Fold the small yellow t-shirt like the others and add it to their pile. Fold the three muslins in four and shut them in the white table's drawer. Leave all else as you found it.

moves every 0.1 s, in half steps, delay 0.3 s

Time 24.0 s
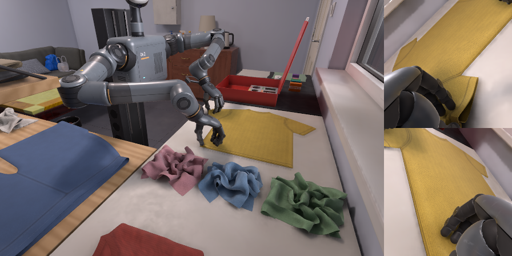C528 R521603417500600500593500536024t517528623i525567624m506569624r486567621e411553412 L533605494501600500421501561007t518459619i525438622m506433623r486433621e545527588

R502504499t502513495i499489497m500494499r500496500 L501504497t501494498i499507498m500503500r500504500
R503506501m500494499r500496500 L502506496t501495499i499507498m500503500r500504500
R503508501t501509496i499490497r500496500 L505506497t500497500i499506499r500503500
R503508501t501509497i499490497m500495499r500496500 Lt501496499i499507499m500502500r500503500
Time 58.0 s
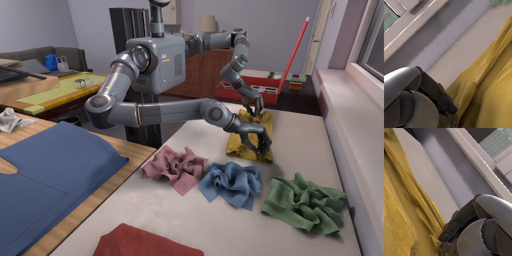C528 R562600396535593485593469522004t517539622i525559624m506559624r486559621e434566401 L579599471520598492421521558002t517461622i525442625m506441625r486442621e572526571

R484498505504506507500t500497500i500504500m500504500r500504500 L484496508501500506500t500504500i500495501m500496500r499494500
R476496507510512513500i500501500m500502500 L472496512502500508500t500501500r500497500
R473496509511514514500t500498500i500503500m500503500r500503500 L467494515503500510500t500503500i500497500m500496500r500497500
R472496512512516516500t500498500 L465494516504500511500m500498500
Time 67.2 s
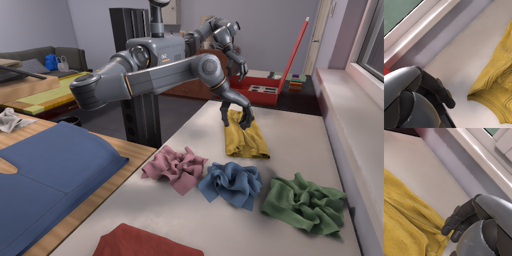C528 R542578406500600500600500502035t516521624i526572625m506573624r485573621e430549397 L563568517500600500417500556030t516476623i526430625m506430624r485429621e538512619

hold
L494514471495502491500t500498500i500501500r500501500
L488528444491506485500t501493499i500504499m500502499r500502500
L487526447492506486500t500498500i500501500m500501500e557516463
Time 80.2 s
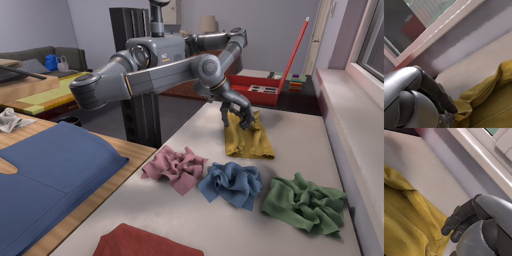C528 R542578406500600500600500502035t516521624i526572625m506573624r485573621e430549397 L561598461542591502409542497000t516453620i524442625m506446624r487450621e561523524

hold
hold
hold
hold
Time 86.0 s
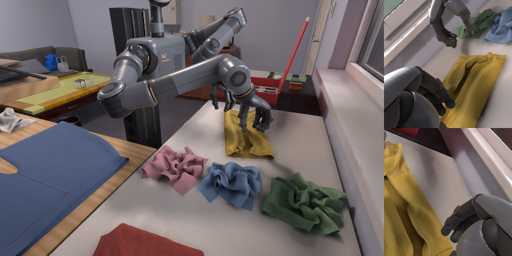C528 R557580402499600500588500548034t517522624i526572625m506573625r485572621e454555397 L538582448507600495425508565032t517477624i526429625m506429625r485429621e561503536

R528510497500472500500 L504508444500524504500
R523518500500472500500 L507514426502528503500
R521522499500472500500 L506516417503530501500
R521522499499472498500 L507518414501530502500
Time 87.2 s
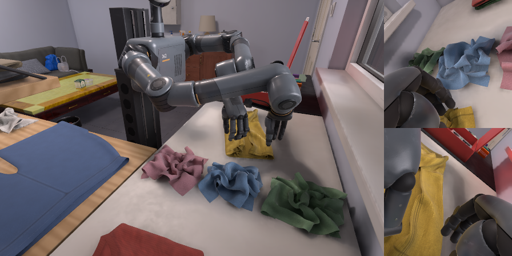C528 R574591400500600500540500591032t517523624i526571625m506571625r485572621e486553408 L541591404500600501474499597032t517477624i526429625m506429625r485429621e553529512

R500526500 L500530500
R500510500
hold
hold
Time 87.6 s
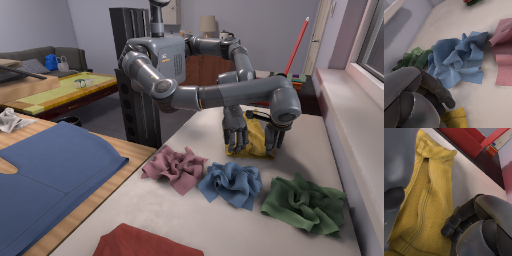C528 R573600400500600500540501592032t517523624i526571625m506571625r485572621e486557409 L541601404500600501475499597032t517477624i526429625m506429625r485429621e553534512

hold
hold
R500500504 L501502502
R502502511 L500504504
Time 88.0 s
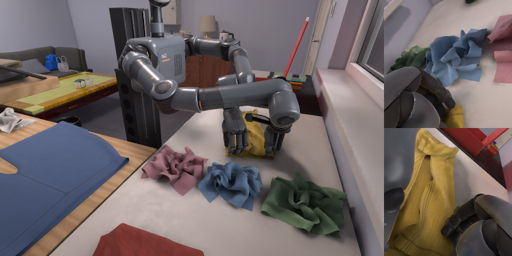C528 R574601400500600499540501592032t517523624i526571625m506571625r485572621e486557409 L541602403500600501475499597032t517477624i526429625m506429625r485429621e553534512

hold
L501500502
hold
hold
hold
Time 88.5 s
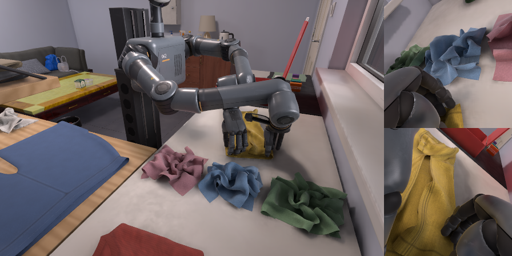C528 R574601401500600499540501592032t517523624i526571625m506571625r485572621e486557409 L541602404500600501475499597032t517477624i526429625m506429625r485429621e553534512

R498502501 L500504500
R498506501 L500506500
R500508500 L500508500
R501506502 L500508500
R500506500 L501508502m500499500
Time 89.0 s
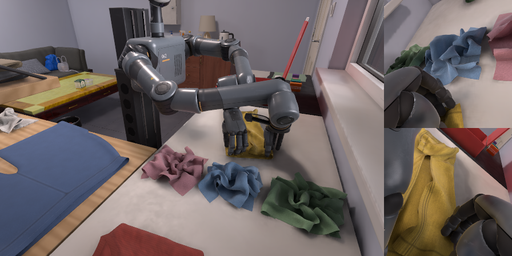C528 R574602401500600499540501592032t517523624i526571625m506571625r485572621e486558409 L541603404500600501475499597032t517477624i526429625m506429625r485429621e553534512

R500508500 L501508502
R500508500 L500508500
L500508500
R499510498 L501510502
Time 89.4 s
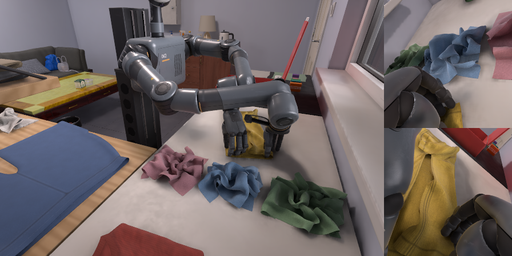C528 R574602401500600499540501592032t517523624i526570624m506571625r485572621e486558410 L541604404500600500475500597032t517477624i526429625m506429624r485429621e553535512

Rt500501500i500499501m500498500r500498500 Lt500498500i500501500m500501501r500502500
R500510500t501508499i500497500r501494500 Lt500495499i500503500m500499501r501506500
Rt502516496i499492498m500495498 L499510503t501490498i500505499m500501500
Rt502520494i499490497m500494498r500495500 Lt501488497i500506498m500502500r500505500
Rt501515496r500497500 Lt501490498i500505499
Rt500508498i500495499m500497500 Lt501487496i499507498m500504500
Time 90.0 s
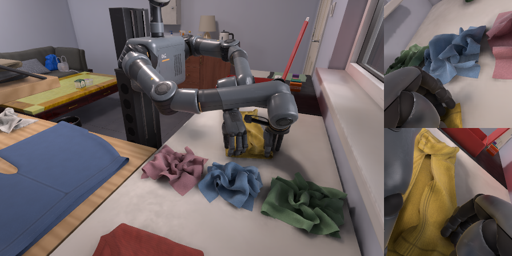C528 R574602402500600500540500592026t517527623i526569624m506570625r486568621e486558410 L541604404501600500475500597027t517474623i525431625m506430624r486432621e553535512

Rt500500501i500498501r500498500 L500510504i500506499r500502500
R502508499t500496502i500499501r500497500 Lt500496499r500502500
R501510497t499494502i500500501m500499501r500497500 Lt500503502i500500501m500501501r500503500
Rt499495502i500501501r500497500 Lt499506502i500498501
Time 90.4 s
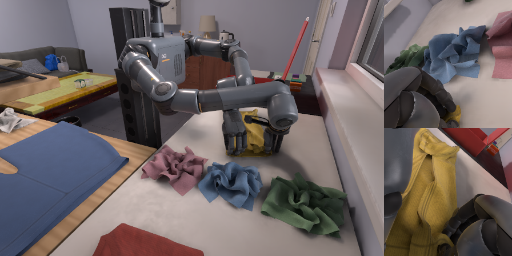C528 R574603402500600500540500592004t518542619i525561622m506564623r486564621e486558410 L541604404501600500475500597007t518460620i525439623m506433623r486435621e553535512

Rt499496502i500502501m500500501 Lt500506502r500502500
R501510497t500496501i500503501r500500499 Lt500505502i500497501r500500499
Rt500495501r500502500 L499512503t499508503i500497502m500499502r500498500
R500510500t500494502i500503502r500504500 Lt499503501i500498501m500498502r500501500
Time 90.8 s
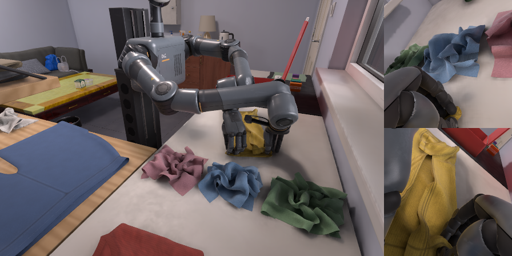C528 R574603402500600500540500592008t517537621i525560623m506563624r486561621e486558410 L541604404501600500475500597008t517462621i525440623m506435623r486438621e553535512

Ri500504502 Lt500495499i500503499m500499501r500503500
R501510497500500500500t499496501m500501501 Lt501492498i500504499m500501501
Rt500499500i500503501m500499500r500499500 L499510503t501492498i500504499
Rt500504499i500501501m500499500r501494500 L500510504t501490496i500506498m500502500
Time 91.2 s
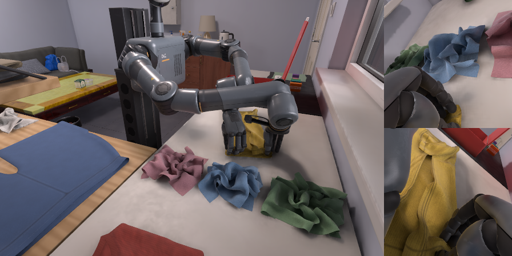C528 R574603402500600500540500592013t517532623i525560623m506563624r486563621e486558410 L541604405501600500475500597015t517468623i525437625m506435623r486438621e553535512

R500510500t501509498i500498500m500498499 Lt501491497m500502500r500502500
Rt501512497i500497499m500498499 Lt500495498i500503499
Rt501512497i500496499m500497499 L501510502t501494498i500504499
R501510497t501515494i499492497m500495498r500499500 Lt502486494i499509497m500503500
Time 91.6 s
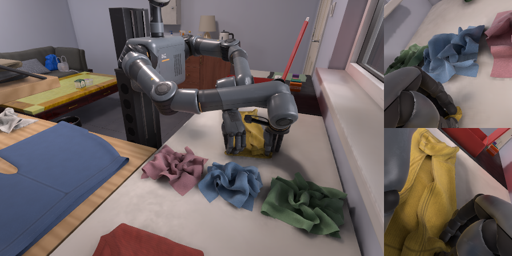C528 R574603402500600500540500592012t517533623i525560624m506563624r486561621e486558410 L541604405501600500475500597001t518458620i524442623m506438623r486440621e554534512

Rt502517492i499490496m500494498r500499500 L500512504t503482491i499512495m500504499
R502510499t503522489i499486494m500493497r500498500 Lt503477488i499515494m500506499r500501500
Rt504523488i499485494 L500510504t504476487i499516493
R500510500t504525487i499483493m500493497 L500510504i499517493m500505498r500501500
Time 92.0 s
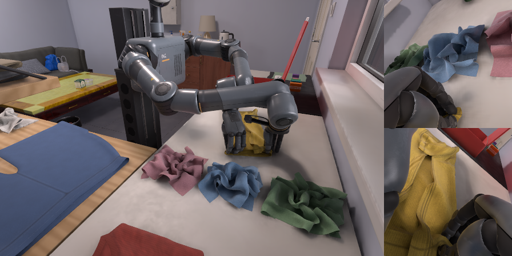C528 R574603402500600500540500592000t517542621i525558623m506559623r486558621e486558410 L541604405501600500475500597000t518456620i525442623m506440622r486441621e554534512

Lt505477488i499518493m500506498r500502500
Rt504526486m500492497 L500512504
Ri499482493r500499500
R503510501 Lt505476487i498519492m500507498
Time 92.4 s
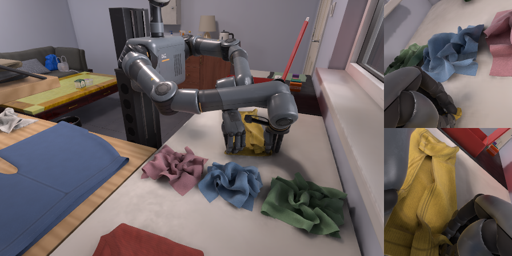C528 R574603402500600500540500592000t517543620i525558623m506559623r487556621e486559410 L541604405501600500475500597000t517454619i525442623m506441622r486442621e554534513

Rm500492497 L502510503r500501500
Rt504527486m500491497r500499500
Ri498482492 L501512502r500502500
Rr500499500
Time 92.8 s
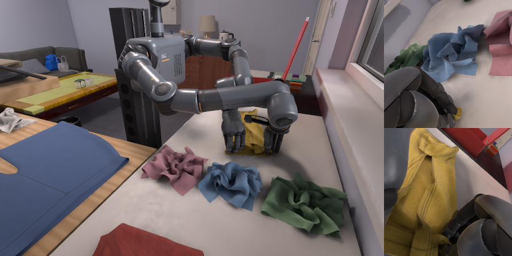C528 R574603403500600500540500592000t517543621i524558623m506558623r487555621e486559410 L541604406501600500475500597000t517454620i525442624m506441622r487444621e554534513

Rt505528485i498481492m500491496r500499500
Li498520492
hold
Lm500507498
Lt505475486
R500508500 L502510503t505474486i498520491r500501500
R501496502 L501498506m500507497
R502484503 L501484506
R502472503 L501472506m500508497r500501500
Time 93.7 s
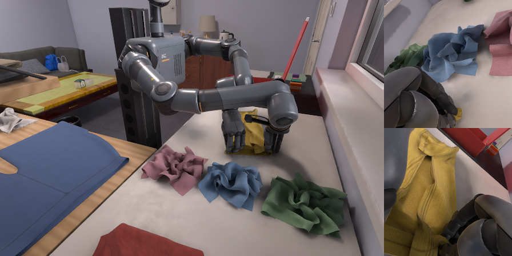C528 R574603403500600500540500592000t517542621i524557624m506558624r487554621e486559410 L541604406501600500475500597000t516454620i524442624m506442623r487445621e554534513

R501464506500500500500t505528485m500491496r500499500 L500464507499500503500r500501500
R501458518498500501500i498480491 L500458516i498521491
R504456526t505528485 L501456525498500501500r500501500
R503456528496500500500 L504456530496500500500
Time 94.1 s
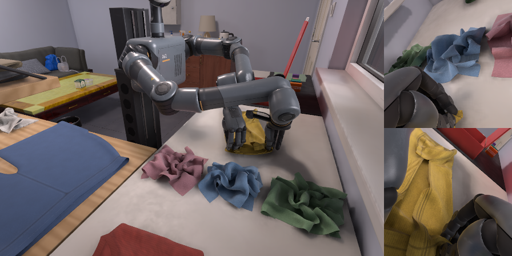C528 R575597404500600500540500592000t517543621i524558624m506557624r487554621e486557409 L541599407499600500475499597000t516454620i524442624m506442623r487446621e556531515

R504458530496500500500 L505456532496500500500t505473485
R504456537496500500500 L504456537496500500500
R506456545496500500500 L505456544496500500500m500509496
R507456550 L507456550497500502500i498521490
